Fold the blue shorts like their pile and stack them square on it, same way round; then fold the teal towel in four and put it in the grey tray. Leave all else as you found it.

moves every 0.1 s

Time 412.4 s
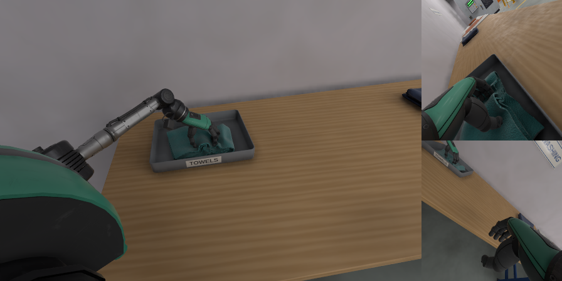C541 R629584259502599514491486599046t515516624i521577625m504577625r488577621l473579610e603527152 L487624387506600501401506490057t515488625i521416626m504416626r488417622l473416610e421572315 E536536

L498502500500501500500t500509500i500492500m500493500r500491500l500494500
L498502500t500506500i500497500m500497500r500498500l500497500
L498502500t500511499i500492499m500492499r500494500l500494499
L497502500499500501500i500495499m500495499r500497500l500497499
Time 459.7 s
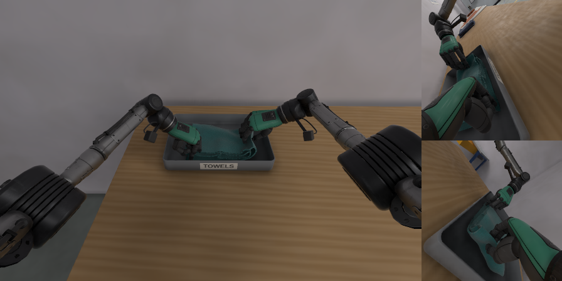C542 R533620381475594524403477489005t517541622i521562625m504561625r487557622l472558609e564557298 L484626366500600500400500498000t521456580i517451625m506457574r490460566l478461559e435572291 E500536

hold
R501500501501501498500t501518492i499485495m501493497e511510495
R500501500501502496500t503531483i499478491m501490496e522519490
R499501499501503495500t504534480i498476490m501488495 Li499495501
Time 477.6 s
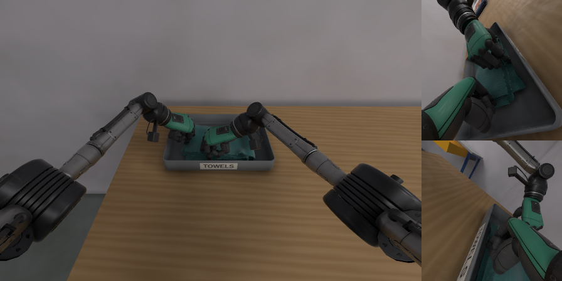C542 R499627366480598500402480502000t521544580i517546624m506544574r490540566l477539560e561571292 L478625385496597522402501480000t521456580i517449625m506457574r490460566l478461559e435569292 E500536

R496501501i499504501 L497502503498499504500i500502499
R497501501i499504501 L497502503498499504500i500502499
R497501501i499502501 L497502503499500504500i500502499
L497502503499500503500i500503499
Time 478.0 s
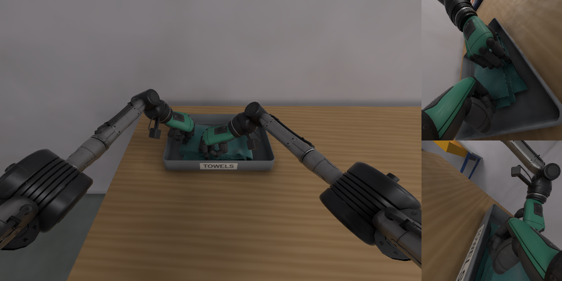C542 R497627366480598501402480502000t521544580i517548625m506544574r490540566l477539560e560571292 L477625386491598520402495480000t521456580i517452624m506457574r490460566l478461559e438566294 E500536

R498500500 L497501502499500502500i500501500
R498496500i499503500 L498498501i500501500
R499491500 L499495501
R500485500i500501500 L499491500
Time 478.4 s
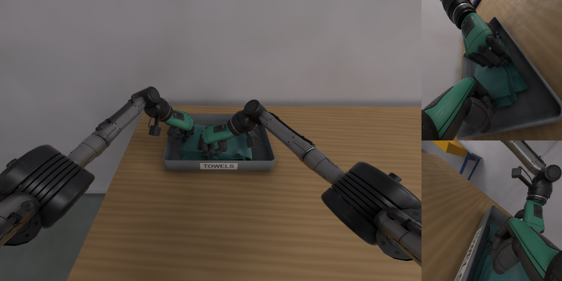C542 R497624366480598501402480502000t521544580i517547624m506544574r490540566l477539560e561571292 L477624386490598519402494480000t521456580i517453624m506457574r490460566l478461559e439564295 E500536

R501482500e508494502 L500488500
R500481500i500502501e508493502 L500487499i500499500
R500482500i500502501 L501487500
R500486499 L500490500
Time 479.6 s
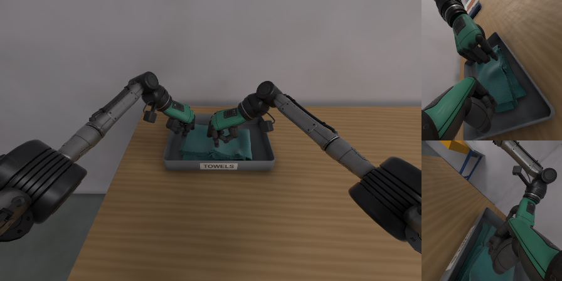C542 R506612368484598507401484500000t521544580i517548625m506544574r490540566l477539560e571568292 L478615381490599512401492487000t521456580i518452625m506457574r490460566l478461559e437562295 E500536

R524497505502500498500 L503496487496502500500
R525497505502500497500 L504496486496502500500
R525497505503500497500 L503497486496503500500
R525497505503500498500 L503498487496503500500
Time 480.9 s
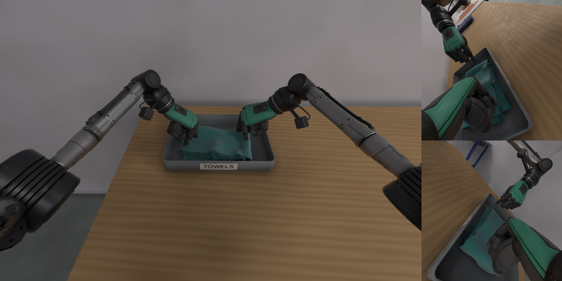C542 R529610373493598517400493499000t521544580i517548625m506544574r490540566l477539560e582565290 L481612368491600500400491498000t521456580i518452625m506457574r490460566l478461559e433565293 E500536

hold
Rt500500508i499508502m500500504r500500501
Rt498492529i499527504m499501520r500499513l501498505
Rt496468543i501546502m498522542r499508537l501501526
Rt495449534i503545498m498555545r498544553l497525546
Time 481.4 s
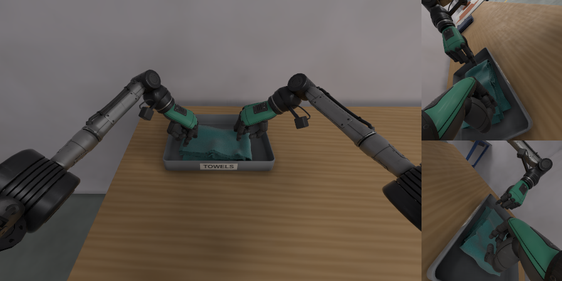C542 R529610373493598517400493499025t518528617i517583629m505552606r489541592l480536576e582565290 L481612368491600500400491498000t521456580i518452625m506457574r490460566l478461559e433565293 E500536

Rt496454516i505533495m499554530r498561542l493560538
Rt498471501m500540510r499553518l493558519
Rt499488498m500518500r500527501l497539498
Rr500513498l500517494
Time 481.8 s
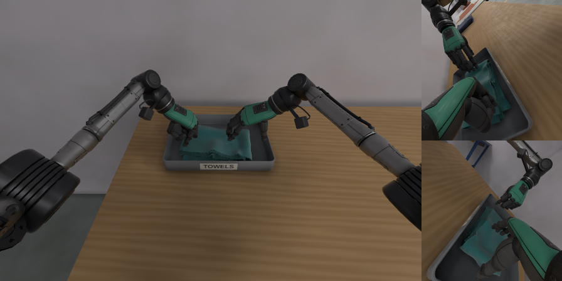C542 R529610373493598517400493499096t515489623i521603625m504604626r488601623l471597606e582565290 L481612368491600500400491498000t521456580i518452625m506457574r490460566l478461559e433565293 E500536

Ri500503499
Rt500501501i500501500m500499500r500502499l501503498
R501501499t500504501i500498500 L500501500
R501502499t500502501i500498501m500498500 L500503499
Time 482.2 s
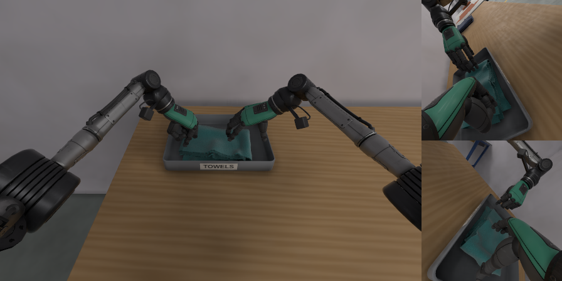C542 R529610373493598517400493499096t515490624i521602625m504604625r488604622l472602603e582565290 L481612368491600500400491498000t521456580i518452625m506457574r490460566l478461559e434565293 E500536

R500503499t500506502i500498501r500497500l500499501 L500504499
R500503499t500513503i500494502m500496500r500495500l500497502 L500504499
R500503498500499501500t500503500i500496500m500495500l500499501 L500504500
R500503498499500501500t500505501m500498500r500496500l501496502 L500504500
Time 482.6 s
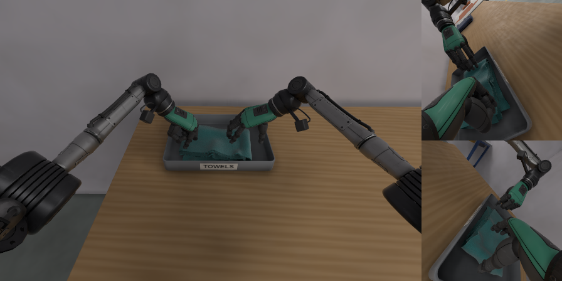C542 R529611373492598517400492499084t515499626i521596627m504600625r488600622l472601604e582566289 L481614368491600500400491498000t521456580i518452625m506457574r490460566l478461559e434566293 E500536

R500504498t500517501i500492501m500495500r500497500 L500505499
R500504498t500499499i500504498r500495500l500499501 L501505499
R500505498t500496498i500501498m500495500l500498501 L500505499
R500505498500499501500t500491498i500503497m500495500r500495500l500498501 L500506499
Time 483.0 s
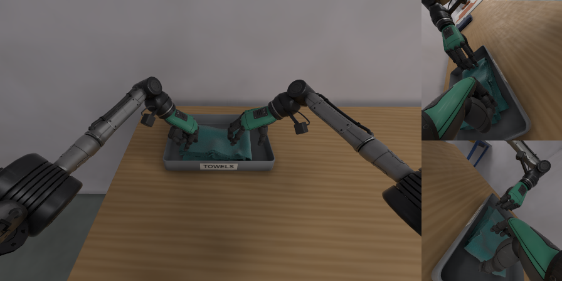C542 R529613372492598516400492499078t515502626i521593628m504596625r488595621l472598606e582567289 L481616368491600500400491498000t521456580i518452625m506457574r490460566l478461559e434567293 E500536

R500504498499499501500t500499499m500495500l500496502 L500506499
R500504498t500503500i500496499m500495500r500495500l500496502 L500506499
R500505498t500504500m500496500l500496502 L500506499
R500505499500500501500t500503500i500496500m500495500r500495500l500496502 L500507499
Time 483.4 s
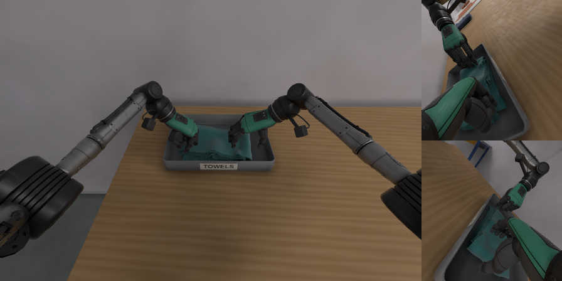C542 R529616371491598515400491498072t515502625i521589626m504589625r488590621l472593608e582568289 L481620368491600500400491498000t521456580i518452625m506457574r490460566l478461559e434568292 E500536

R500505499t500503500i500497500l500496501 L500506499
R500505499t500503500i500496500m500495500r500495500l500495501 L500506499
R500505499499500500500t500503500i500496500l500496500 L500506499
R500505499t500503500i500496500m500497500r500497500l500497500 L500506499
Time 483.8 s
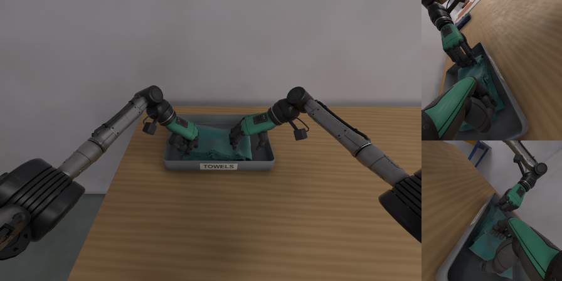C542 R529618371490598514401490499065t515505625i521585626m504585625r488585621l472587609e582568288 L481622367491600500400491498000t521456580i518452625m506457574r490460566l478461559e434569292 E500536

R500505499t500504500 L500506499
R500506499m500498500r500499500l500499500 L500505499
R500506499t500504500m500499500 L500505499
R500506499t500507500i500496500m500498500r500499500l500499500 L500505500
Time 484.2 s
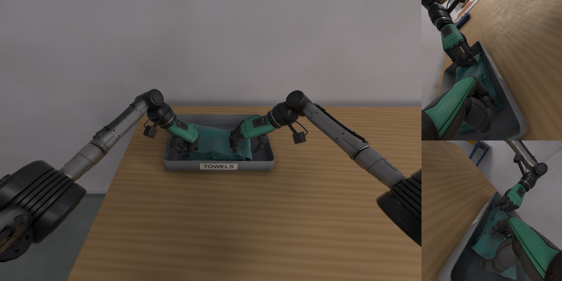C542 R529621371490599514401490499058t515510625i521583626m504583625r488584621l472585609e581569288 L481625367491600500400491498000t521456580i518452625m506457574r490460566l478461559e435570292 E500536

R500506499t501516498i500491499m500495499r500493500l500494500 L500505500
R500506500t500500499i501500500m500499500r500498500l500499500 L500504499
R500505500t500497500i500502500 L500503499
R500504499 L500502500
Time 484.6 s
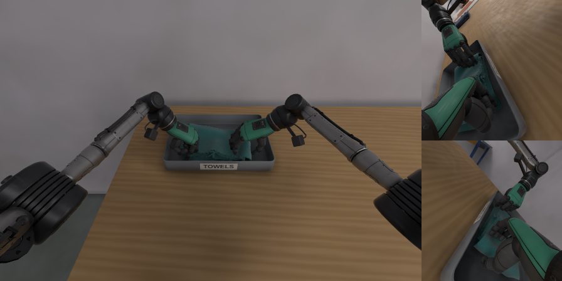C542 R529623371490599514401490499052t515513624i521580625m504581625r488581621l472583609e580570288 L481627367491600500400491498000t521456580i518452625m506457574r490460566l478461559e435570292 E500536

L500502500i499500500
R500501500i500501500
Li499499500
hold
hold
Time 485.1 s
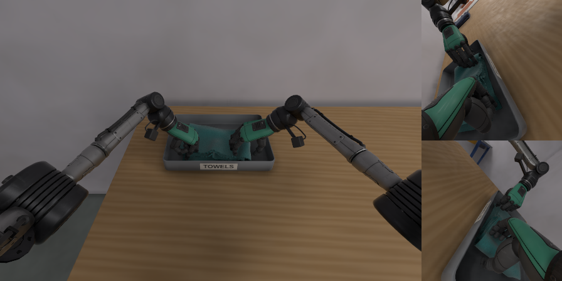C542 R529624371490598514401490499054t515512624i521581625m504581625r488581621l472584609e580570288 L481627367491600500400491498000t521456580i517454624m506457574r490460566l478461559e436570292 E500536

Rt500503500i500499500m500499500r500496500l500495500 Li499497501
Rt500509500i500496500m500498500r500494500l500494500
Rt500504500m500496500r500497500l500497500
R499500500t500506500i500496500m500497500r500496500l500497500 Li499497501
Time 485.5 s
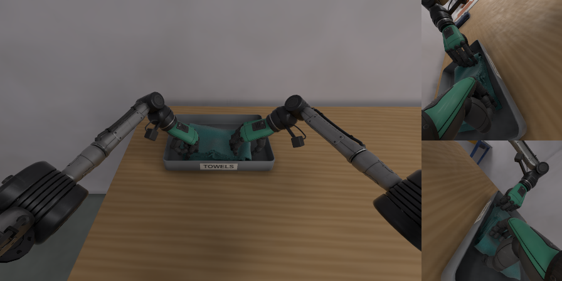C542 R529624371490598514401490499046t515518625i521578625m504579625r488577622l472579609e580570288 L481627367491600500400491498000t521456580i517453624m506457574r490460566l478461559e436570292 E500536

Rt500499500i500499500r500501500l500501500 Li499497501
Rt500503500i500498500r500496500l500496500
Rt500508499i500495500m500498500r500496500l500496500 Li499497501
Rt501514497i500492499m500496499
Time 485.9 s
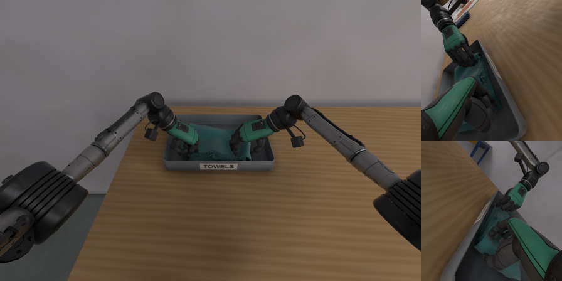C542 R529624371490598514401490499041t515521624i521576626m504577625r488574622l472576609e580570288 L481627367491600500400491498000t521456580i517453624m506457574r490460566l478461559e436570292 E500536

Rt501519496i500489498m500494499r500497500l500497500 Li499496501
Rt501516496i500490498m500493499r500496500l500496500
Rt501511497i500492498m500494499r500496500l500496500
R499500500t500505499i500494499m500495500r500495500l501495500
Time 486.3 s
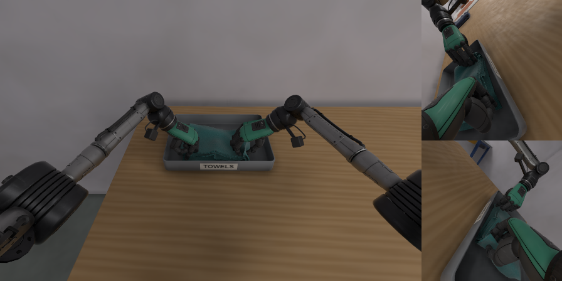C542 R529624371490599514401490499014t516539620i521566624m504569624r488568622l472571609e580570288 L481627367491600500400491498000t521456580i517453624m506457574r490460566l478461559e436570292 E500536

Rr500496500l501496500 Li499495501
Ri500495500m500497500r500496500l500496500
Rt500505499i500494499m500497499l500497500 Li499494502
Rt501508497i500493498m500496499r500497500l500497500
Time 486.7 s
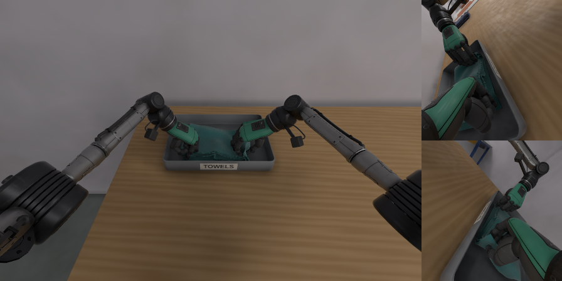C542 R529624370490599514401490499012t516539621i521564624m504566624r488565622l472566609e580570288 L481627367491600500400491498000t521456580i517453624m506457574r490460566l478461559e436570292 E500536

R499500500t501509497i500492498m500496499
Rt501510497i500492498r500498500l500498500
Rm500497500
Rt500510497i500492498r500498500l500498500
Ri499491498m500496500r500497500
Rt500510496m500496499l500498500
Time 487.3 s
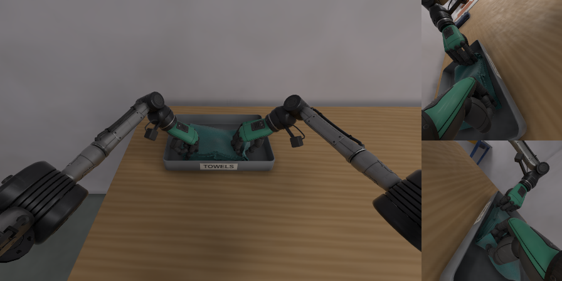C542 R528623370490598514401490499007t517541621i521562625m504563625r488561622l472563609e580570288 L481627367491600500400491498000t521456580i517452625m506457574r490460566l478461559e436570292 E500536

R499501500t500511496i499490497m500496499r500497500
Ri500490497m500496499l500498500 Li499496501
hold
Rt500512495i500490497r500498499
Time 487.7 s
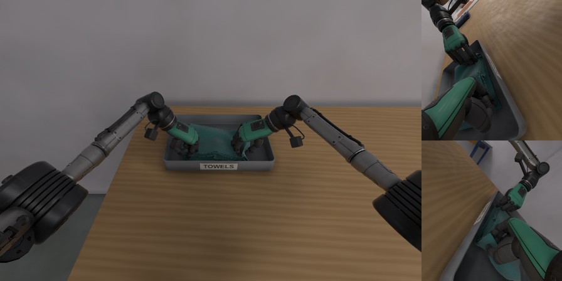C542 R528623370490598514401490499007t517541622i521562625m504562625r488559622l472560609e580571288 L481627367491600500400491498000t521456580i517452625m506457574r490460566l478461559e436570292 E500536

Rm500496498l500499500
Li499497501
Li499498501
hold
Rm500496499 Li499497501
Rr500498500
Ri500489497
hold
R500500500t500513495m501495498
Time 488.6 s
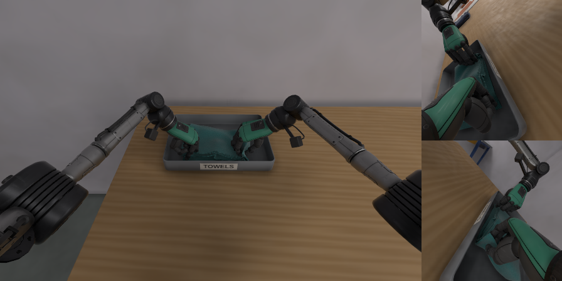C542 R528623370490598514401490499006t517540622i521561625m504562625r488559622l472560609e580571288 L481627367491600500400491498000t521456580i517452625m506457574r490460566l478461559e436570292 E500536

R501499500l500499500
R502498500r500498500
R503497501t500514495
R503497501500499500500
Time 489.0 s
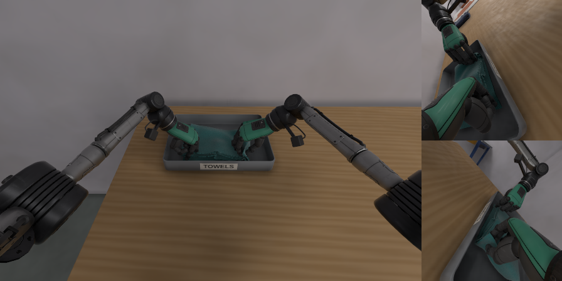C542 R528623370490598514401490499006t517541622i521561625m505562625r488559622l472559609e580570288 L481627367491600500400491498000t521456580i517452625m506457574r490460566l478461559e436570292 E500536

R503497500r500498499
R503497500i499488496m500495498
R504498500500499500500
R504498500
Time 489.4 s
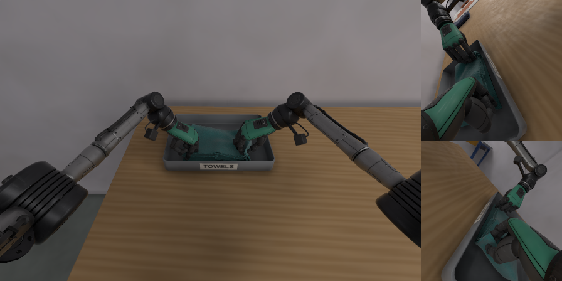C542 R530622370490598514401490497006t517541622i521561625m504562625r487558622l472559609e581570288 L481627367491600500400491498000t521456580i517452625m506457574r490460566l478461559e436570292 E500536

R504498500i500488496l500499500
R504499500500499500500
R504500500
R503500500
